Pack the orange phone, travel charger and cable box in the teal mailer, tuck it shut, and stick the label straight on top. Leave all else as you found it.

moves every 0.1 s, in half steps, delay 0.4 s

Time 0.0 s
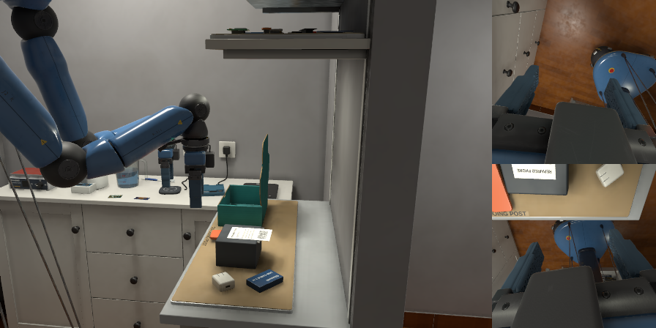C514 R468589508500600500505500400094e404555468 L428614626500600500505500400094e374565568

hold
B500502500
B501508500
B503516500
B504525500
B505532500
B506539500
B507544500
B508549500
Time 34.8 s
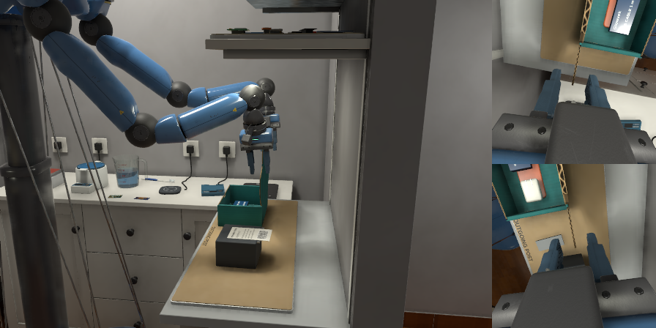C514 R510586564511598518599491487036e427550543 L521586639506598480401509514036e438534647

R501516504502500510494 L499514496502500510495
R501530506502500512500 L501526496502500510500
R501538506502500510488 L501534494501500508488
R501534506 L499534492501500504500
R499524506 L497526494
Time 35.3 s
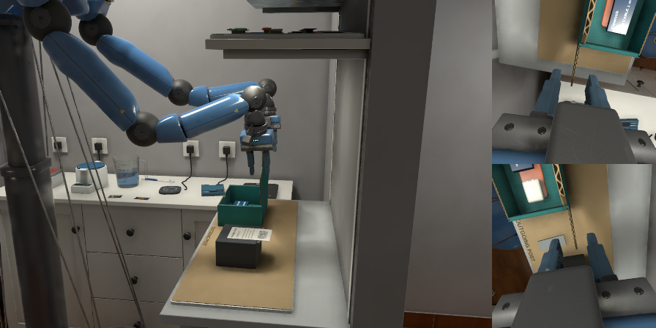C514 R511588564507598518599495486036e429548543 L521588638501598480401504514036e440531647

L497512496
hold
hold
R500500500500500500476 L500498500500500500476
L500500500
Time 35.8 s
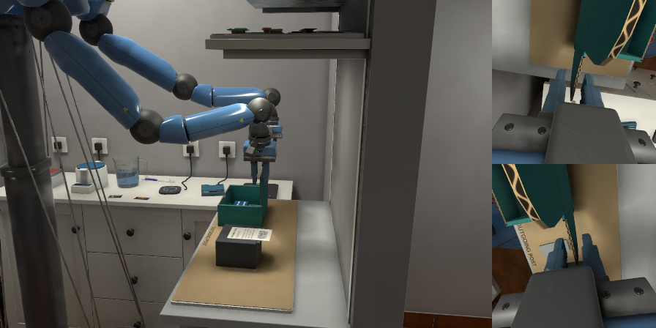C514 R511596566503598519599500486024e430547544 L521596637497598481401500514024e443527646

hold
hold
hold
hold
hold
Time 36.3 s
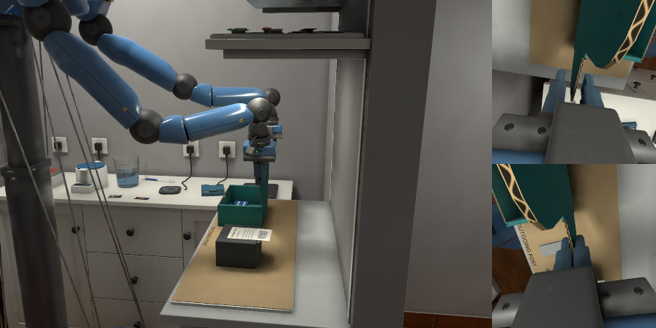C514 R511596566503598519599500486006e430547544 L521596637497598481401500514020e443527646

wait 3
R494500501500508498500 L494498501500490498500
R488500502499520496500 L490498502499480496500
R484500502499528494500 L484500500499472494500
R480500503499534492500 L480500501499466494500
R479500505501536492500 L478500499497464494500
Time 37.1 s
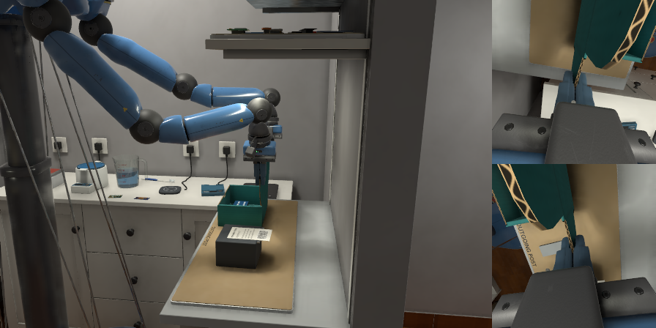C514 R511596566503598519599500485006e430548544 L521596637498598481401500513006e442529646

R481502507501538494500 L480502499497464492500
R481502509503538493500 L481502497497464492500
R483502509503536491500 L481502497495462493500
R483502511503536491500 L481502495495462493500
R483504511503536491500 L481504493495464495500
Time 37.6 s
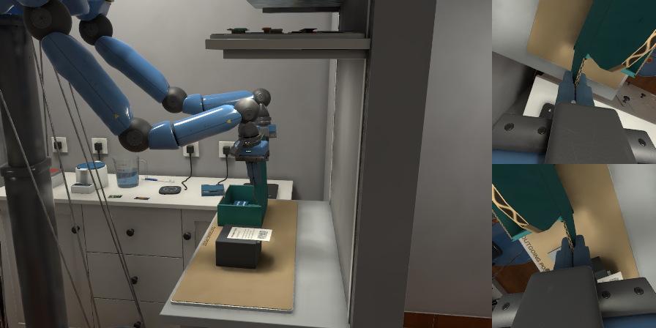C514 R506596567516597516588493453006e419555544 L516596637511597480402507480006e430543646

R484504513505536491500 L480504491493464495500
R486504512505536493500 L482504491493464493500
R486504514505536493500 L484504490493464493500
R488506514505536491500 L484506488493464495500
R488506516507536491500 L486506488491466495500
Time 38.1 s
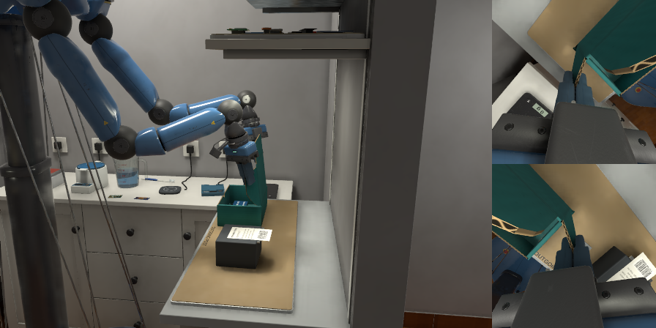C514 R502597569528595511568488428005e409560545 L511596636523596482414511450006e418553645

R488506516507534493500 L486506488491466493500
R490506516507534493500 L488506486491466493500
R492506515507536491500 L488506486491466493500
R493506517509536491500 L490508485489466494500
R495506517509534491500 L490508485489466494500
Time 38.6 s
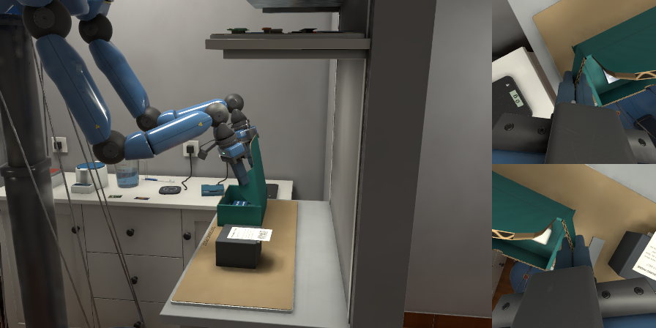C514 R498598572538592504538489408005e402563546 L507598634535593485438511423006e407559643

R496506515509534493500 L492508485489466496500
R497508517511534490500 L492508485489466494500
R492510515510528484500 L490512487488470488500
R490514514507522479500 L486516490487476482500
R485522508502514473500 L483522495490488475500
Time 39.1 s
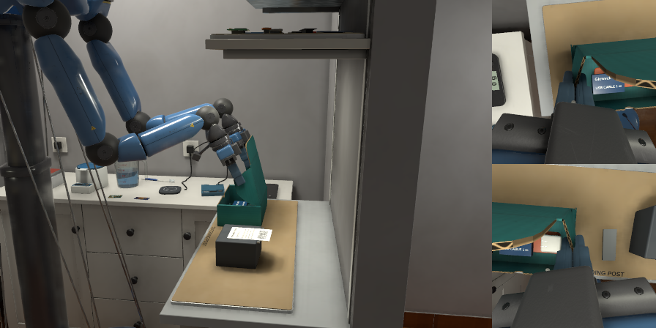C514 R496599576546589496501495400005e397564547 L503599631546588490471505404006e398563642

R483526505497504466500 L482528499493496469500
R482530503494500464500 L482532501494500464500
R484530502494500464500 L484532500496500464500
R488526504495500470500 L488528500497500470500
R492520503497498478513 L492522499497502478500
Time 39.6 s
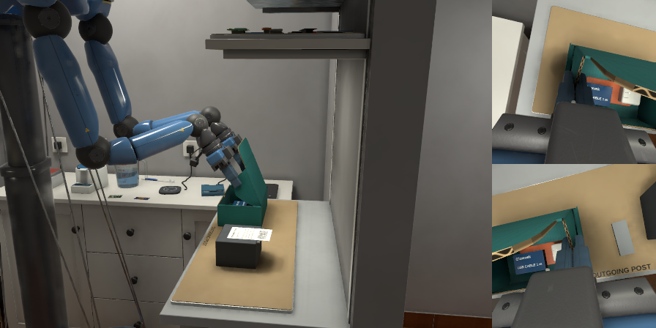C514 R492603579565575490483502402005e386567544 L499603629565576491489498401006e382567642

R496512503 L496512501498502488500
R498506502500500498500
hold
hold
R502500500
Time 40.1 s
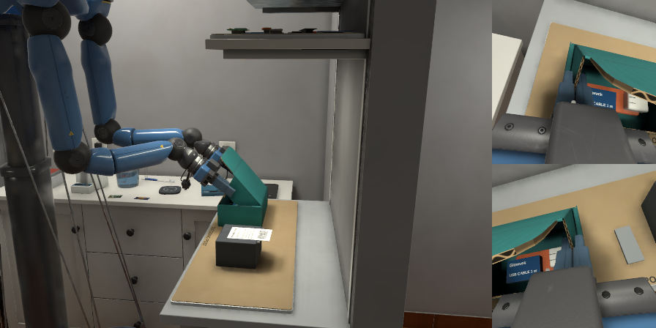C514 R489609579581557488483503401005e377568539 L496609630581558489488497401006e369568643

R500498498
R494494499498498500500
R486490500496496501500
R474480502496496501500
R462474504496496501519
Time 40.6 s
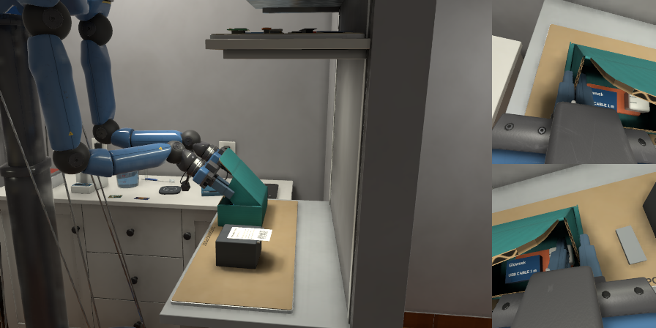C514 R489609580581557488483503401018e378568539 L496609630581557489488497401006e369568643

R460474502493486505500
R465478499489474508540
R475486496489468508500
R483492495487466506540
R491494493487466506527
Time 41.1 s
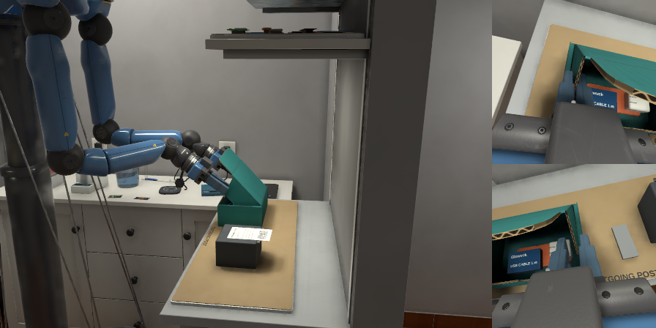C514 R481604580581558491490498401018e372568535 L496609630581557489488497401006e369568643

R493496493488464504519
R497498492488464502500
R499498492488466502500
R501498492490468500500
R503498491491468497500
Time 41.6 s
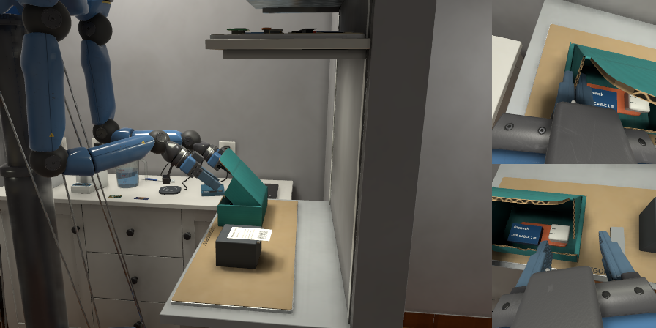C514 R477601579577563507519488403078e364567530 L496609630581557489488497401006e369568643

R503498491491468495500
R503500491491470495500
R505500493491470493500
R507500493491470491500
R507500491493470491500
